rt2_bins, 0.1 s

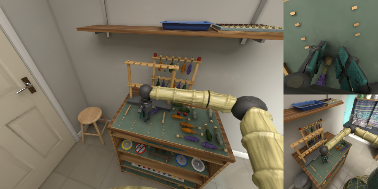R 667 111 37, 0 0 -100, 57 82 0, 33. Camera 135 18 647, 78 17 -60, 21 -98 0

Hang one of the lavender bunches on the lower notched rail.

0 128 128 127 128 128 128 181
